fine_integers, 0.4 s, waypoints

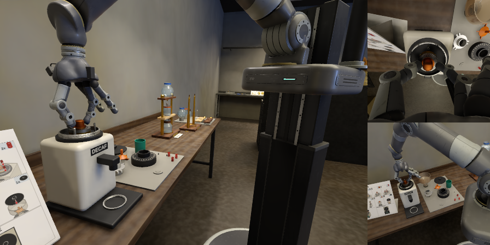R 669 -254 269, 0 0 -100, -80 -61 0, 33, tips 0 -29 176, 30 124 157, 0 27 178, -30 124 157. Base. Camera 712 381 388, -54 -81 -21, -84 55 3
66938,-25422,26902,28132,-13922,74,3258,0,-2897,17574,3034,12392,15738,0,2691,17784,-3034,12390,15739,0,0,0

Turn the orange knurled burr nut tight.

66997,-25404,26883,31389,-516,9,3265,0,-2839,17597,3034,12398,15737,0,2643,17782,-3034,12396,15738,6,-1,0
